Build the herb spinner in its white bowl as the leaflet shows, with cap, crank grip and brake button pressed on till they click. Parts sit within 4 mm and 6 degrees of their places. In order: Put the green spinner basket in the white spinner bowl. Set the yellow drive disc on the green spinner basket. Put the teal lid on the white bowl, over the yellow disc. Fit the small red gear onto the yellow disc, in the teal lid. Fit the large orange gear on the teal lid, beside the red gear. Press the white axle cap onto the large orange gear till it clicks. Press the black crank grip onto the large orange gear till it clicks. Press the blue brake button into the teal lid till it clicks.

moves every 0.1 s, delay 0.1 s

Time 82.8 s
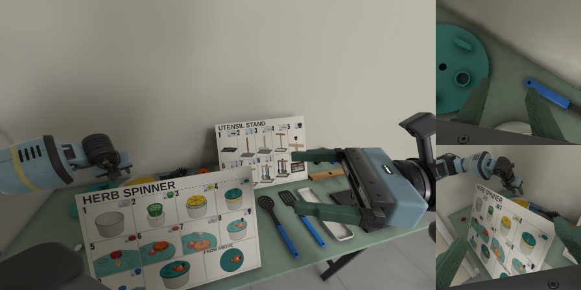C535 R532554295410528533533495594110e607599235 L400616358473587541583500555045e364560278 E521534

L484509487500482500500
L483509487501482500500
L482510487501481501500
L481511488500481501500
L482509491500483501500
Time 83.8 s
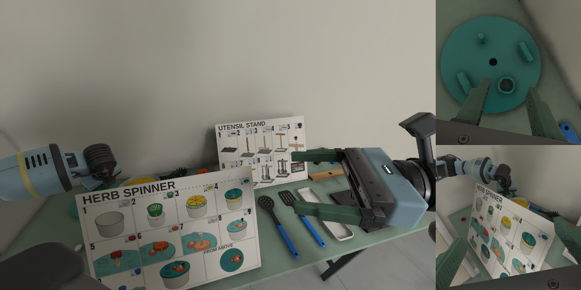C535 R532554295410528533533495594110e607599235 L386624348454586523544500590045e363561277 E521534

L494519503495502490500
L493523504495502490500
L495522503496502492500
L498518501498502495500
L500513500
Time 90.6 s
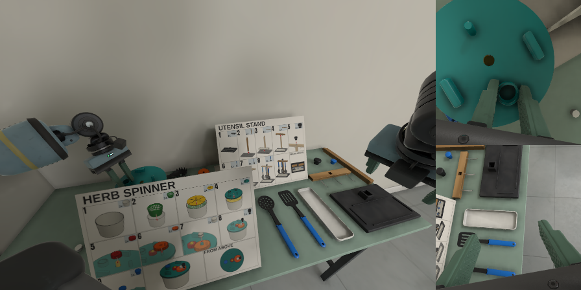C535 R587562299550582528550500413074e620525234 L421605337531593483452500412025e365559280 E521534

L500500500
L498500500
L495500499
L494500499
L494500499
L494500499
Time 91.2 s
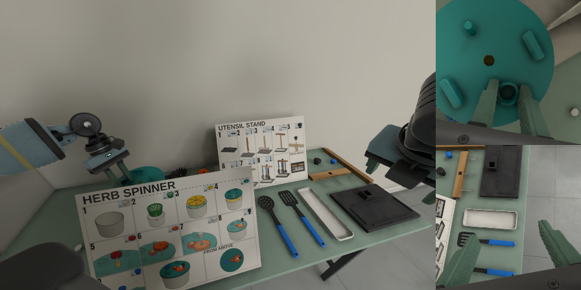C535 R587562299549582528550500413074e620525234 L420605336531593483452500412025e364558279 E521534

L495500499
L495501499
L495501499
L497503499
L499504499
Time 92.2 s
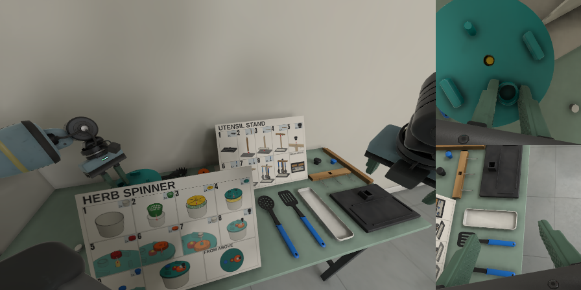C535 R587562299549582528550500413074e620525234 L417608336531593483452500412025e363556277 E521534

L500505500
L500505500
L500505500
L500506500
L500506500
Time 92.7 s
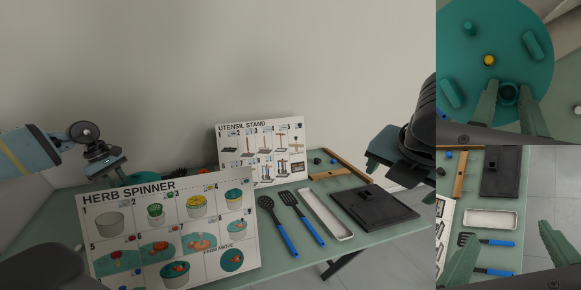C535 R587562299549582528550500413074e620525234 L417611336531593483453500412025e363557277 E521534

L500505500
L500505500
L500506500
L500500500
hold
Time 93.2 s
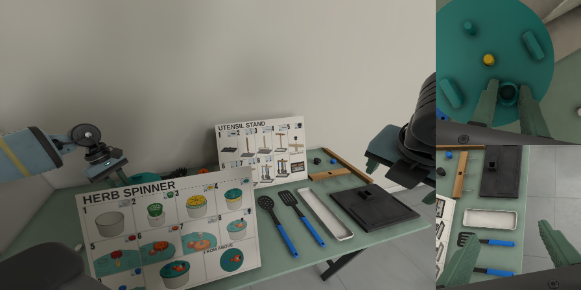C535 R587562299549582529550500413074e620525234 L417613336532593483452501412025e363557277 E521534

hold
L500500500500500500500
hold
hold
L500500500500500501513
hold
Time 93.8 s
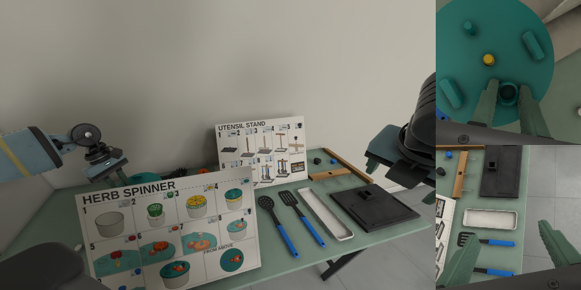C535 R587562299549582528550500413074e620525234 L417613336532593483452501412025e363557277 E521534

hold
hold
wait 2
L501489500
L503478500499500499506
L510476502
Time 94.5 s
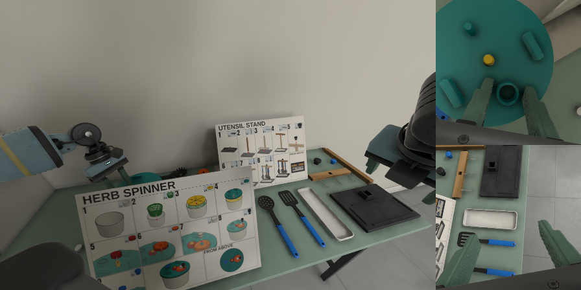C535 R587562299549582528550500413074e620525234 L417611336531594483452500412038e363557277 E521534

L515481504
L511489503
hold
hold
hold
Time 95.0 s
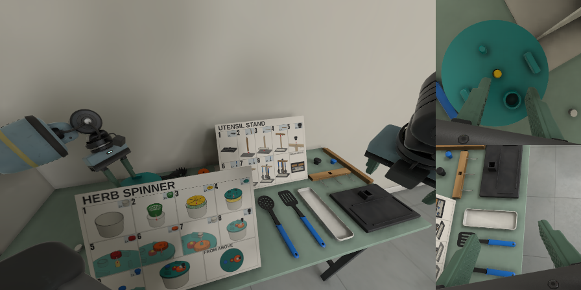C535 R587562299549582528550500413074e620525234 L421603337532593483452500412044e365559280 E521534

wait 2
L501500500
L501500500500501500500 B500500501
L502500501 B500500502
L503500502 B501499504
L504500502500501500500 B501499505
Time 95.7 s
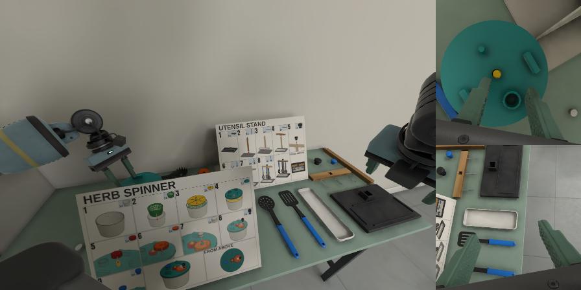C535 R587562299549582528550500413074e620525234 L422603337532593482452500412044e366560281 E521534

L505500502 B501499506
L506501502500502500500 B501499507
L506500503 B502499508
L508500504500502500500 B502499509
L509500504500502500500 B502499511
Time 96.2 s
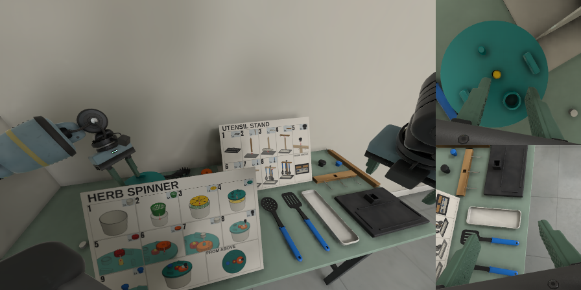C535 R587562299549582529550500413074e620525234 L425603338531593482450500414044e368562284 E521534

L510500504500502500500 B502499512
L510500503500502500500 B502499513
L511501504500503500500 B502499513
L512500505500503500500 B502498515
L513500504500503500500 B503498516
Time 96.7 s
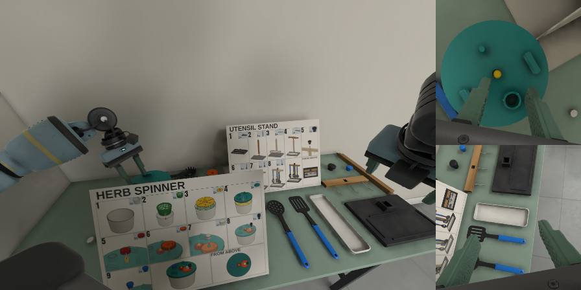C535 R587562299549582528550500413074e620525234 L430603341530593480446500416044e372566288 E521534

L514500504500503500500 B503498517
L515500505500504500500 B503498517
L515501505500504500500 B503498518
L516500504500504500500 B503498519
L516500504500504500500 B503497520
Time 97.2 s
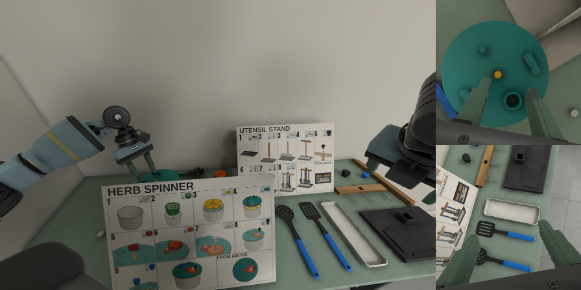C535 R587562299549582528550500413074e620525234 L438603343529593478440500420044e378570294 E521534

L517500505500504500500 B504497520
L519500504500504500500 B504498521
L519500504500504500500 B504498522
L518500504500504500500 B504497523
L519500503500505500500 B504497523
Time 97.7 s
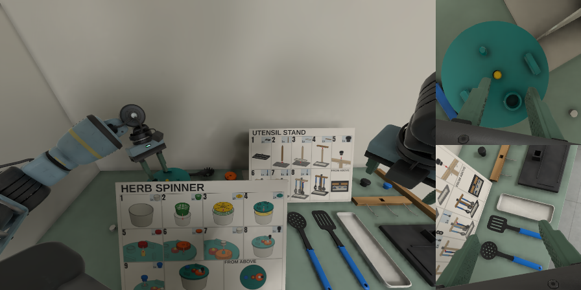C535 R587562299549582528550500413074e620525234 L448603345527593476434500425044e387573301 E521534

L521500503500505500500 B504497523
L521500503500505500500 B504498523
L520500503501505500500 B504498524
L520500502500505500500 B504497524
L521500502500504500500 B504497524
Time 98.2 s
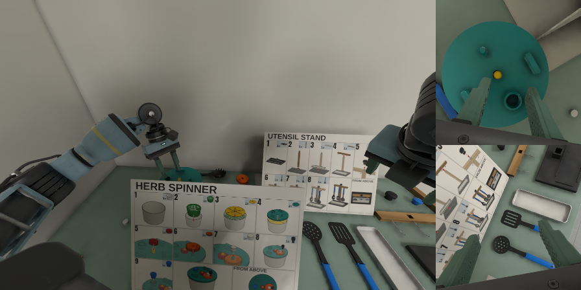C535 R587562299549582528550500413074e620525234 L459603347525593474427500431044e396575306 E521534

L522500502500504500500 B504497524
L521500501500505499500 B504497525
L521500501500505499500 B504497525
L521500500500505500500 B504497525
L521500500500505500500 B504497524
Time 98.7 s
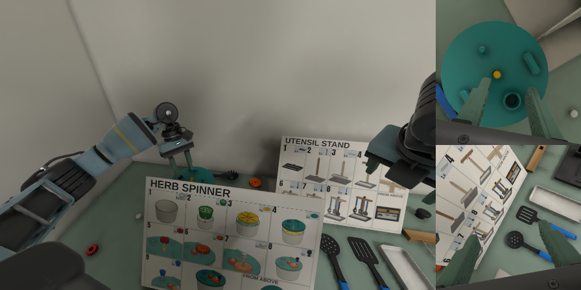C535 R587562299550582528550500413074e620525234 L470603348523593471421500438044e407575311 E521534

L521500499500505500500 B504497524
L521501499500505500500 B505498524
L521500499501505500500 B505498524
L520500499500504500500 B504497523
L520500498500504500500 B503497523
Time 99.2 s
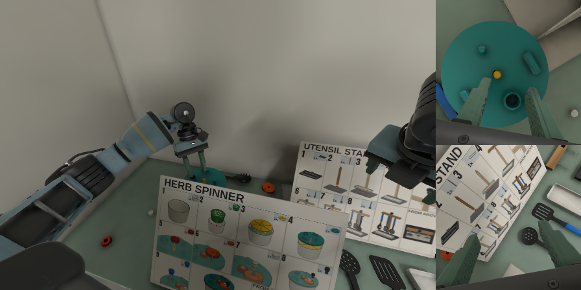C535 R587562299550582528550500413074e620525234 L482603348520593470416500446044e417575315 E521534

L520500497500504500500 B504497523
L519499497500505500500 B504497522
L518500498500505500500 B504498521
L518500497500504500500 B504498521
L516500497500503500500 B503498521
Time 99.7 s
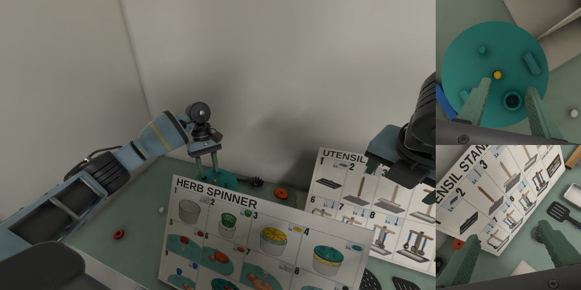C535 R587562299549582528550500413074e620525234 L493603346517593468411500454044e427574317 E521534

L516500497500504500500 B503498520
L516500496500504500500 B503498519
L516500496500503500500 B503497518
L515500497500503500500 B503498517
L514500497501504500500 B503498516
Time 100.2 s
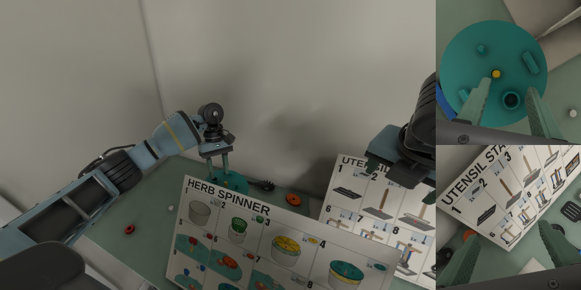C535 R587562299550582528550500413074e620525234 L502603344514593466408500460044e435573317 E521534

L512500497 B503498515
L511500496500502500500 B502498514
L511500496500503500500 B502499513
L510500497500503500500 B502499513
L509500498500502499500 B502499512
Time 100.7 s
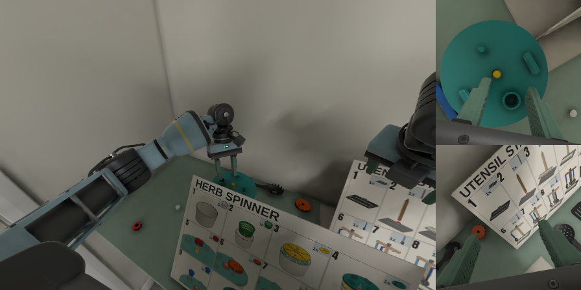C535 R587562299549582528550500413074e620525234 L508603343512593466406500465044e441572318 E521534

L508500498500502500500 B502498510
L508500497500502500500 B502499509
L507500497 B501499508
L505500499500501500500 B501499507
L504500499 B501499505
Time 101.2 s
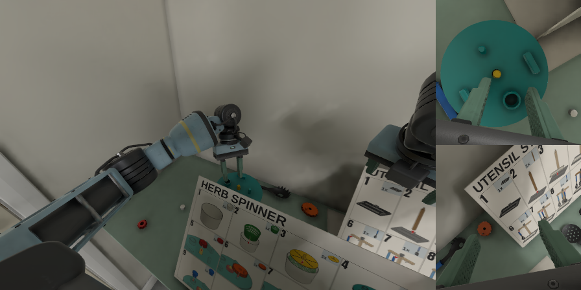C535 R587562299549582528550500413074e620525234 L513603341512593466405500468044e445571317 E521534

L504500498500501500500 B501500504
B501500503
L501500499
hold
hold
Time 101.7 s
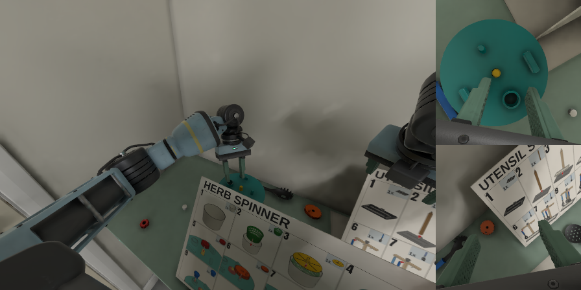C535 R587562299549582528550500413074e620525234 L515603341511593465405500470044e447571317 E521534

hold
hold
hold
L499501501500499500500
L498504502500495499500
L496507504500489497500
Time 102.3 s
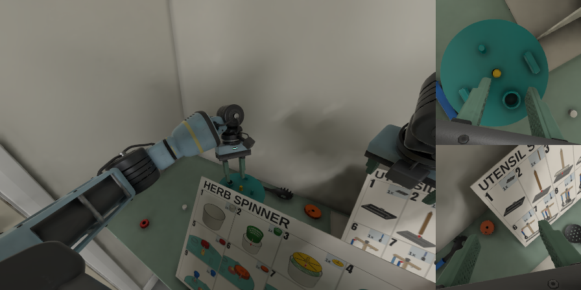C535 R587562299549582528550500413074e620525234 L514603341512593466405500468044e447571317 E521534

L493509507499484495500
L490511510498479495500
L486512512498475494500e469522494
L482512514498471493500e463525490
L478510515497467492500e458523487
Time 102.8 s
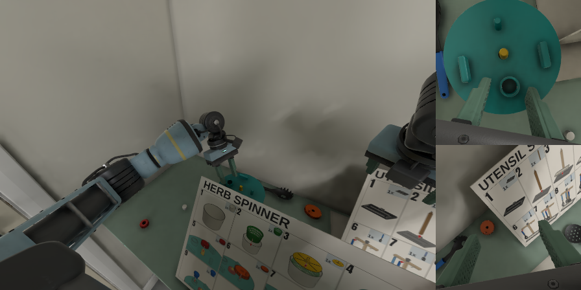C535 R587562299549582528550500413074e620525234 L509609346533590472424507435044e435579316 E521534

L474506517497465491500e455520485
L470504517496464491500e453518482
L467500516496464491500e453514479
L465494515496466490500
L465491512496468490500
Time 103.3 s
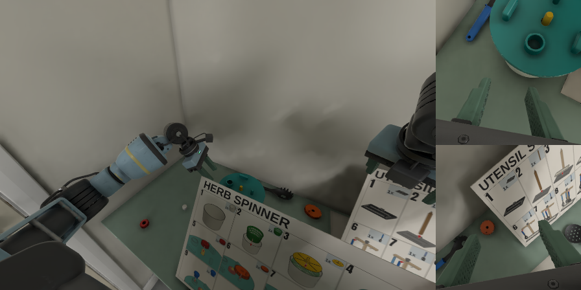C535 R587562299549582529550500413074e620526234 L493611355558581498483510402044e410590307 E521534

L468488509497471490500
L472486506498475491500
L499500501500499500500
hold
L499499500500500500500
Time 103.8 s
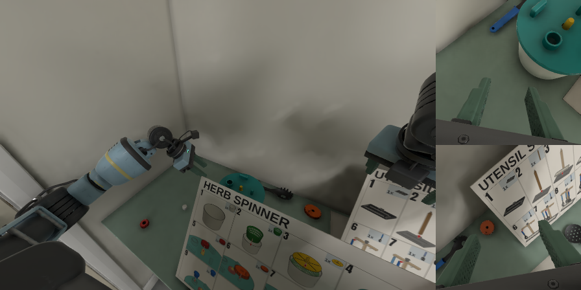C535 R587562299549582528550500413074e620526234 L487609357563577509505507400044e400591301 E521534

hold
L499500501
Le503504499
Le510513497
Le516520495
Le520522495
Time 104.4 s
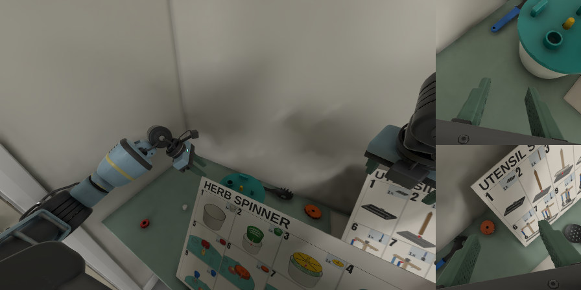C535 R587562299550582528550500413074e620526234 L486609357563577508504507400044e402594300 E521534

R500500500 Le522522494
Le524521494
L501500500e525519494
Le526518494
Le526515494
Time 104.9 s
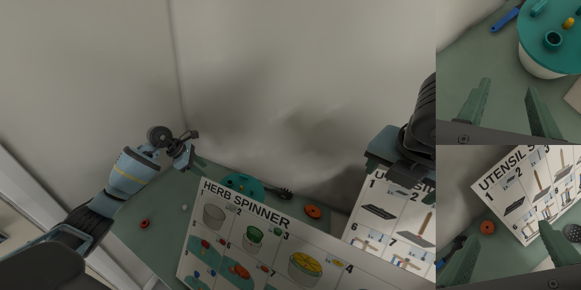C535 R587562299549582528550500413074e620525234 L487609357563577508504508400044e414605297 E521534

hold
L500500500
Le502502500
hold
hold
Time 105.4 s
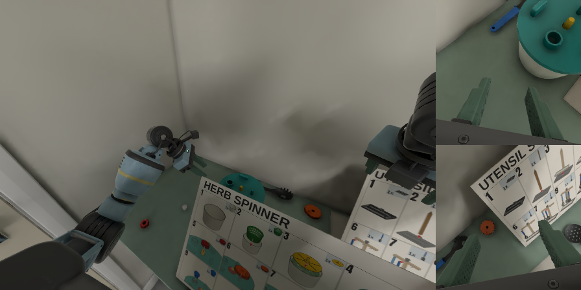C535 R587562299549582528550500413074e620525234 L487609357563577508504507400044e421609296 E521534

L489503492499494500500
L477508483499487500500
L470512477499485500500e476520467
L467513475498485500500e476520463
L465514473498484500500e474518460
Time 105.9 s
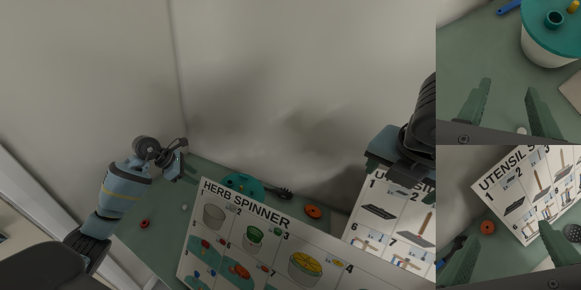C535 R587562299549582529550500413074e620526234 L477613349561577519522506403044e414615287 E521534

L464514472498484500500e475517457
L464513471498485500500e478514455
L463512471498485500500e480511453
L462511471498484500500e483509451
L462511473499484500500e487507450
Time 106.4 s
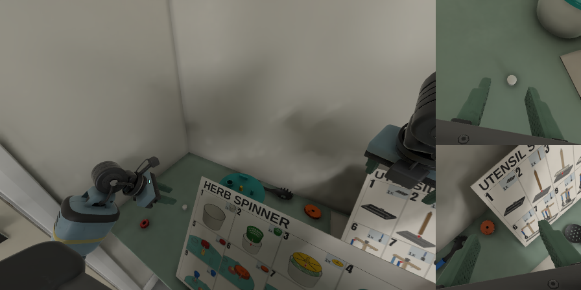C535 R587562299549582529550500413074e620525234 L456620333553578533550503414044e401623263 E521534

L461512474499485500500e491505450
L461512475498485500500e495504451
L465510479498485499500e500502456
L472507483499486499500
L484504490499492500500
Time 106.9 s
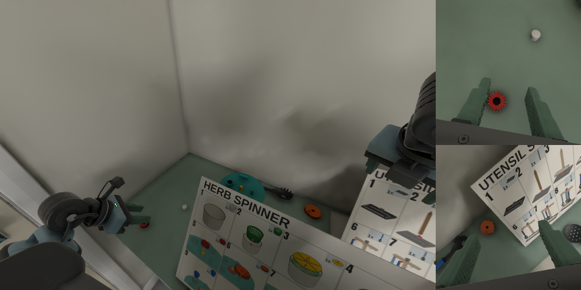C535 R587562299549582529550500413074e620526234 L436625320543578546573500432044e397626236 E521534

L494502497
hold
hold
hold
hold
L503509504
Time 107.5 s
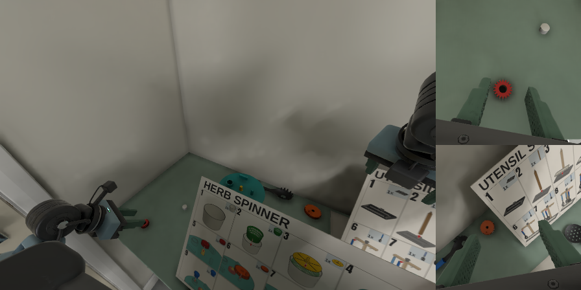C535 R587562299549582528550500413074e620525234 L433626319540579547576500435044e397626230 E521534

L504518507
L504522507500500501500
L503522505
L502518503
L501513501
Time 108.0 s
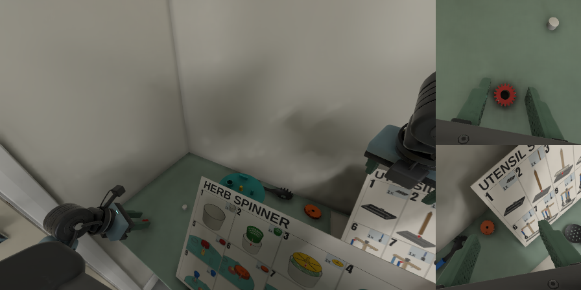C535 R587562299549582528550500413074e620525234 L435635321540579547576500435044e399627228 E521534

L500507500
hold
hold
L500500500500499500460
L500500500500499500460
